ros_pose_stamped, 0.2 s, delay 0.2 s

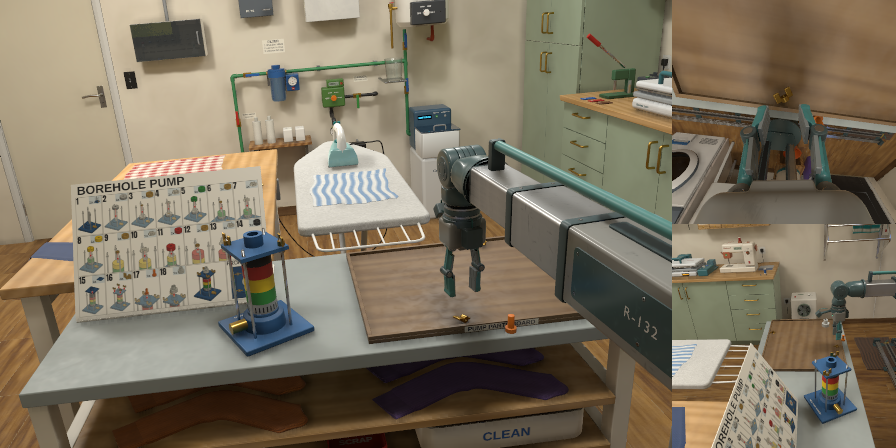R 745 76 83, 0 0 -100, 20 -98 0, 38. Camera -205 356 581, 94 -5 -35, -9 -99 -8
pose: {position: {x: 0.7446, y: 0.0760, z: 0.0834}, orientation: {x: -0.995, y: -0.098, z: 0.000, w: 0.001}}
gripper: {position: 0.0382}

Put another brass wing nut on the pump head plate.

pose: {position: {x: 0.7443, y: 0.0779, z: 0.0422}, orientation: {x: -0.995, y: -0.099, z: 0.000, w: 0.001}}
gripper: {position: 0.0428}
